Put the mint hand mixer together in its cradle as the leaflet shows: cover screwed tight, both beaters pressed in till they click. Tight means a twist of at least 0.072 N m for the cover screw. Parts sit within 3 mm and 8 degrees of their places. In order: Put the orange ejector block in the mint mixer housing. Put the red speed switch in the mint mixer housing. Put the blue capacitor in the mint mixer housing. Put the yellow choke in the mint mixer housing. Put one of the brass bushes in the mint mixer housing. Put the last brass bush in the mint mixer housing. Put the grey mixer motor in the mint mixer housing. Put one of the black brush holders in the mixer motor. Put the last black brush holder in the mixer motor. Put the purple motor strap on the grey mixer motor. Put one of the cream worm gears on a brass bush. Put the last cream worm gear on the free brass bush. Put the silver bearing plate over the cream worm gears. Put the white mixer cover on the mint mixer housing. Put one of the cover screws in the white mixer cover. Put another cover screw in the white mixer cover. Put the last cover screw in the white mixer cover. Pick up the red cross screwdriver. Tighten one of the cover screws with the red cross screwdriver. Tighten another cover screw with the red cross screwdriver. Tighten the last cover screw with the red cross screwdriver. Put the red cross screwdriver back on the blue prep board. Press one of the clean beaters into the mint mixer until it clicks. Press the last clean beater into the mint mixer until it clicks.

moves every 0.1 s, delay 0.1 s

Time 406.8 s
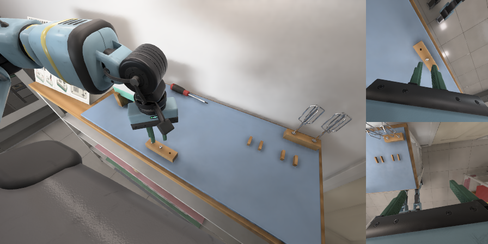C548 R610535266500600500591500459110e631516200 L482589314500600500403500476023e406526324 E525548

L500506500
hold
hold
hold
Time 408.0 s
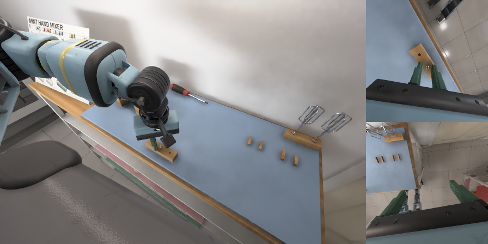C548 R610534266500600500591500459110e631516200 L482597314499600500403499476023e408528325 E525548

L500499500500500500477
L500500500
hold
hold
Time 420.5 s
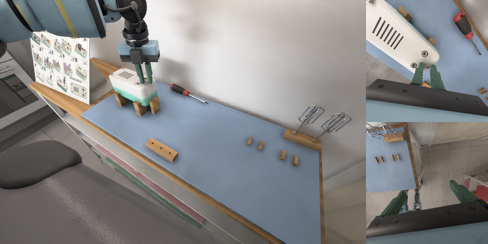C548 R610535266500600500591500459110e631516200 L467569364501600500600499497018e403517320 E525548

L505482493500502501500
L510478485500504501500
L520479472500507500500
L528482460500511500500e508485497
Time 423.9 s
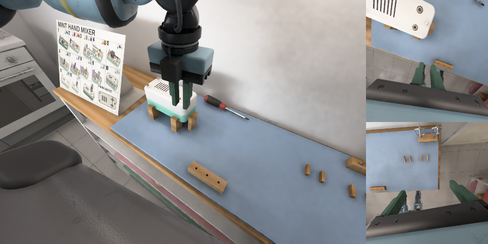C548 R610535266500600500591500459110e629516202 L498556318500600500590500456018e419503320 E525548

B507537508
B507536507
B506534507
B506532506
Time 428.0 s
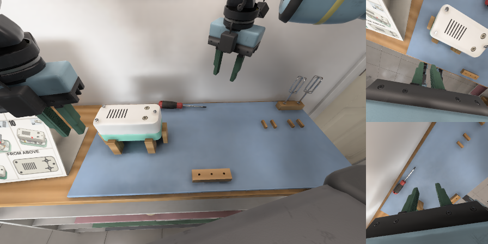C548 R523558350500599510571507430042e592513311 L444556298500600500597500524018e384503249 E485548

R449535528505538505500e451507517
R451537527505537505500e450511515
R454539525505534505500e452515512
R458540522504530505500
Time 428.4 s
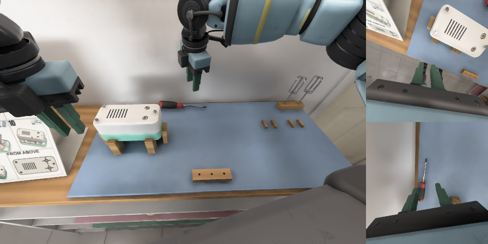C548 R502574362501599516524515404042e570518317 L444556298500600501597500524018e384503249 E485548

R469538516503523504500
R480534511503515503500
R491526506502508502500
R497518503
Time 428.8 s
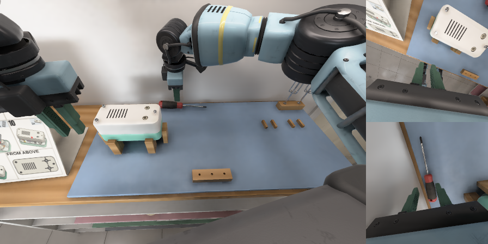C548 R492588366501598518499518402042e559526319 L444556297500600500597500524018e384503249 E485548

R500510501
hold
hold
hold
hold
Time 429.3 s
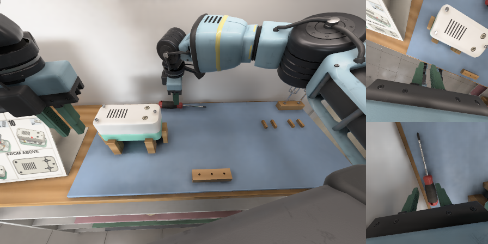C548 R492591367501598519498519402042e559527319 L444556297500600500597500524018e384503249 E485548

hold
R501500500
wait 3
R499506501500500501500
R498513502
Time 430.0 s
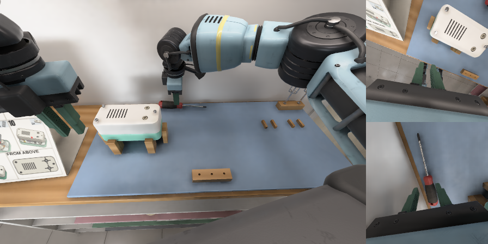C548 R492591367500598519498519402042e559527320 L444556297500600500597500524018e384503249 E485548

R499517501500499501500
R499516500
R500515500
R500512500
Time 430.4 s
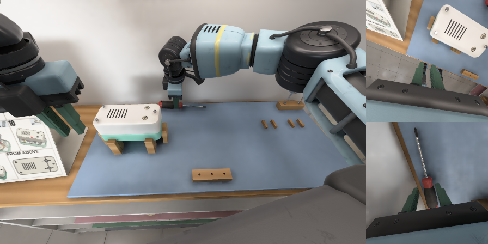C548 R492598367499598519499519402042e559531320 L444556297500600500597500524018e384503249 E485548

R500507500
hold
hold
R500500500500500500478
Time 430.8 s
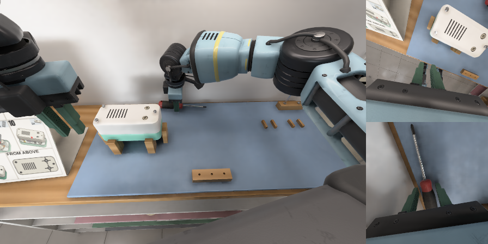C548 R492601367499598519499519402042e559532320 L444556297500600500597500524018e384503249 E485548

hold
hold
hold
hold
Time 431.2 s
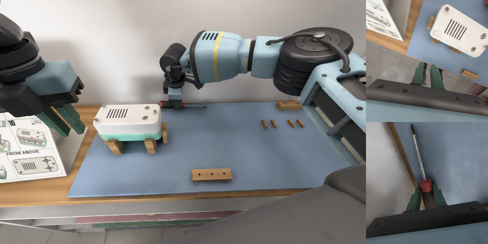C548 R492601367499598519499519402029e559532320 L444556297500600500597500524018e384503249 E485548

hold
R500494500
R500487499
R500476498500500501500
R499467495499499502500
R499457485497497505500e515477496 Le500500500
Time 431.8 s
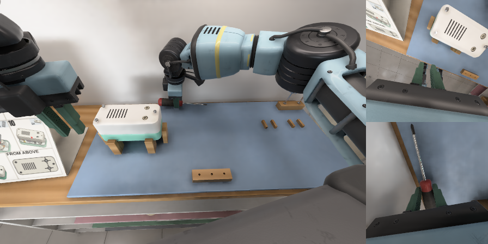C548 R492593366498598519499519402029e561528320 L444556297500600500597500524018e384503249 E485548

R499452475495495509500e524476495 L501499500500500499536
R498452464493493513500 L507494503502500495500
R497456455491492517500 L515487507503499489500
R497463448490491520500 L525478511505499480500
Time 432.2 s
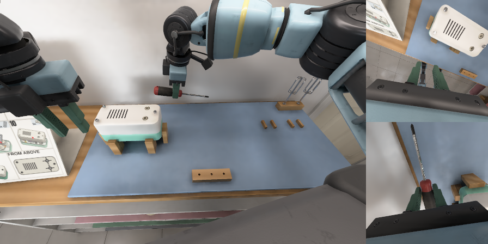C548 R491574354482598510505511401029e574521318 L446555299506600502597494524045e383504249 E485548

R497467445491490522500 L533469514507499472500
R497473444491490522500e542509491 L536465516508499470500
R497477445492490521500e539511490 L535465516507499470500
R498482452493491519500 L530470514506499474500
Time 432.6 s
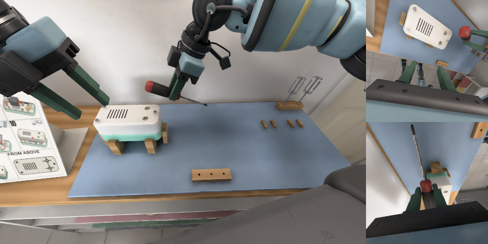C548 R490561331452588493517502402029e592523314 L460541305543589512587455522054e380509248 E485548

R499487461494493516500 L524477511505499479500
R499492473496495512500 L521490509503499486500
R499495482498497508500 L519502507502499492500
R499498491498499504500 L516508504e504501506
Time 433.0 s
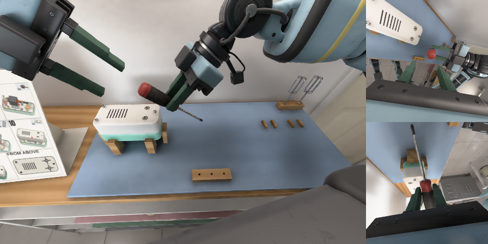C548 R490555316436575483526500403029e600528311 L471534309565574518571432520054e379513250 E485548

R499499497499500502500 L511509503e504499505
L505506501500500499500e502499502
L501502500
hold
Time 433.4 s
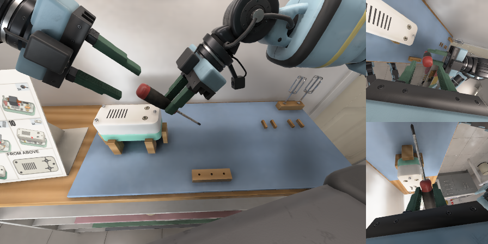C548 R489555314434573482527500404029e601529311 L475537310567572518569431520054e380513251 E485548

hold
L506505503500501501500
L513511505
L517515505499501500500
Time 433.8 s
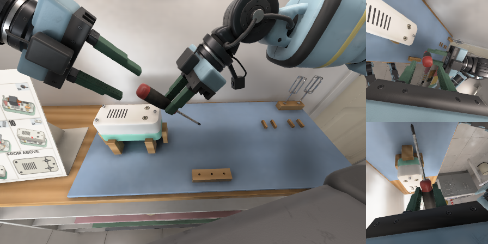C548 R489555314434573482526500404029e601528311 L476538311567572518570431519054e382513253 E485548

L517516505
L517518505
L516518504
L514515503
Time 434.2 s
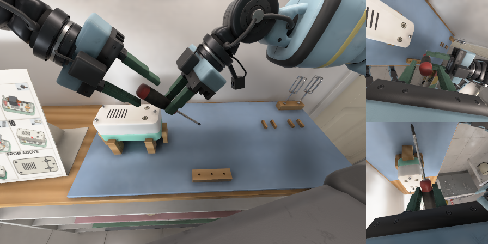C548 R489555314434573482526500404029e601528311 L484545313567572517570431519054e386514259 E485548

L511512502
L506506501
hold
hold
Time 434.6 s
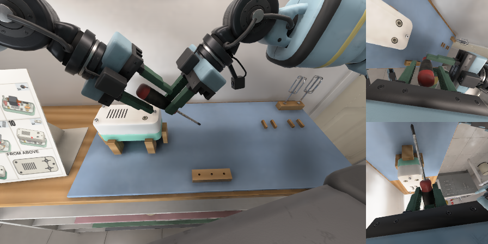C548 R489555314434573482526500404029e601528311 L488549314567572517570431519054e387515261 E485548

L500500500500500500464
L500500500
hold
hold
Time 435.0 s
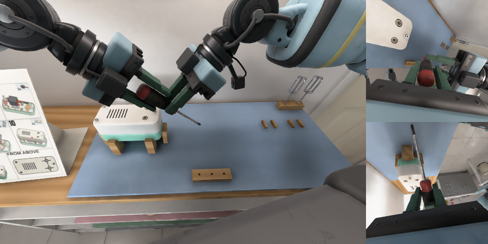C548 R489555314434573482526500404029e601528311 L487550314567573517570431519031e387515261 E485548

hold
hold
R500501500500500500523
hold
hold
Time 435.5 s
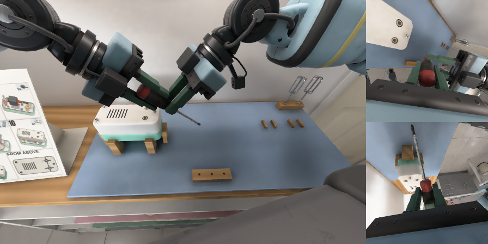C548 R489555314434573482526500404041e601529311 L488549314567573517570431519031e388515261 E485548

hold
R503496500
R509490502
R516484504500500499500
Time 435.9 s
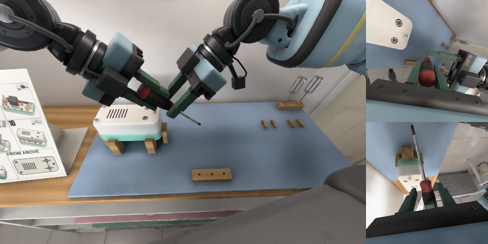C548 R490554314434573482526500404052e602528310 L488549314567572517570431519031e388515261 E485548

R522480506500500498500
R528485508501500495500 L499497501497498502500
R534496509503499489500e512489490 L497492504492493505500
R543506512505499482500 L495485508486485510500
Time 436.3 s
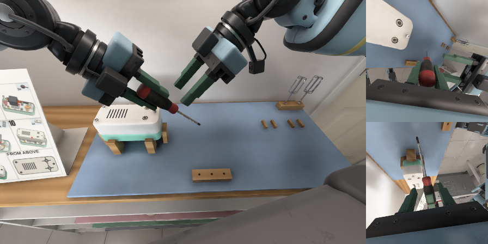C548 R501548317439577483526500404052e608525307 L487549314565574516571433523031e390512261 E485548

R554513515506500476500 L493477511480477514500
R562515516507500473500 L491471514478471518500
R563515517507500473500e510491490 L490470515478467520500
R556513516507500475500 L491470514481465521500e553469507
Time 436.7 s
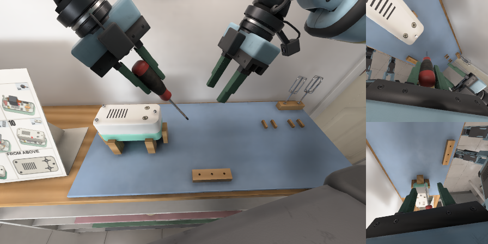C548 R525552324469595491527500404052e612521302 L484538319541590511566462565031e406495263 E485548

R546510513506500479500 L491472514484465521500e551485512
R535508509504500484500 L491478512488468519500e547491511
R524505507503500488500 L492484510493474516500
R514503504502500493500 L494492507496481512500
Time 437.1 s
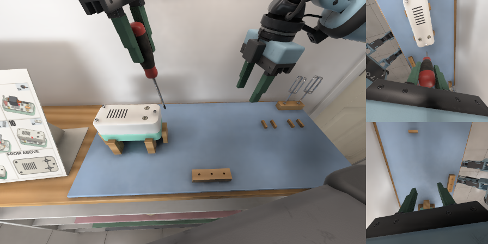C548 R543557329496600499527500404052e614520300 L480527324510599503531494595031e426490267 E485548

R505501501501500497500 L496501504498489508500
L498504502499494504500
L499503501
hold
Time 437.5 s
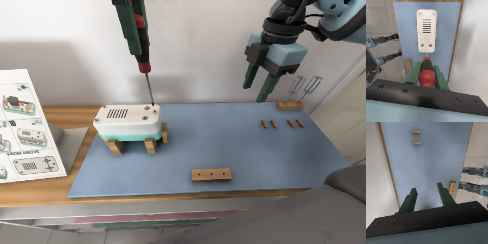C548 R545557330500600500527500404052e614520300 L479527326500600500517500599031e431489268 E485548

hold
hold
L502502499500499500500
L503503498500498500500
L503502499
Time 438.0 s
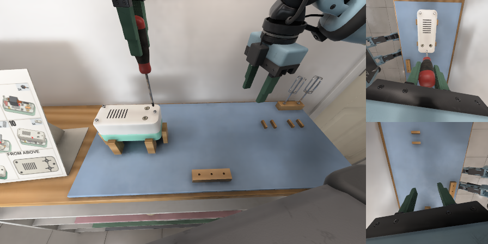C548 R545557330500600500527500404052e614520300 L479528326500600500516500599031e431489268 E485548

hold
hold
hold
L499501499
L499503499501500501500
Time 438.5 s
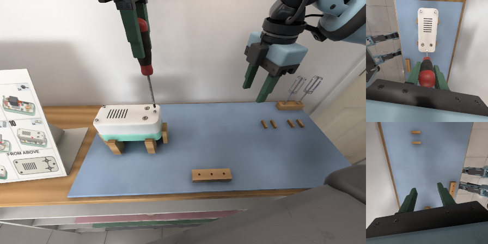C548 R545557330500600500527500404052e614520300 L480529326500600500515500599031e431489268 E485548

L499505500
L500505500
L500506500
L500506500
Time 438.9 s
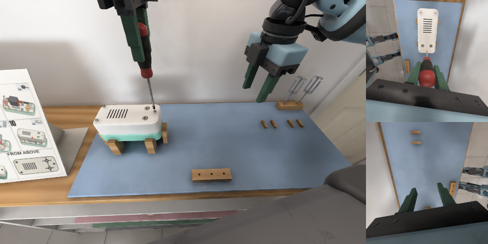C548 R545557330500600500527500404052e614520300 L480531326499600501515499599031e430490268 E485548

L500505500
L500505500
L500500500
hold
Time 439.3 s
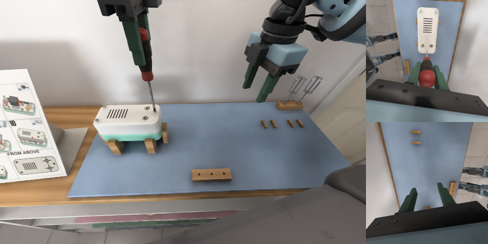C548 R545557330500600500527500404052e614520301 L479532326500600501515499599031e429490268 E485548

hold
hold
hold
hold
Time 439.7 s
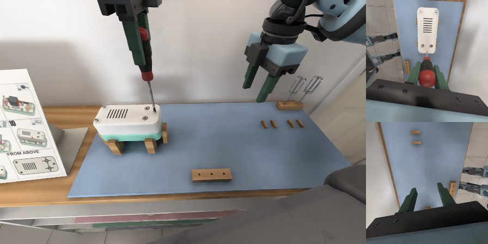C548 R545557330500600500527500404052e614520300 L480532326499600501515499599031e430490268 E485548

L500500500500502500500
L500501500500513500500
L500502500500527501500
L500502500500540501500
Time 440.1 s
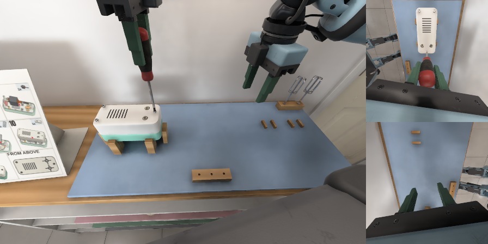C548 R545557330500600500527500404052e614520300 L480532326499600501528499596031e429491269 E485548

L500502501499550500500
L500502501499554500500
L500502500499554500500
L500502500500554500500
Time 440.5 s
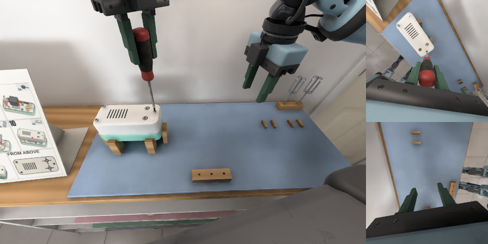C548 R545557330500600500527500404052e614520300 L480532326499600501585500552031e427496272 E485548

L500501500500555500500
L500501500500555500500e497507504
L500501500499554500500
L500501500499554500500
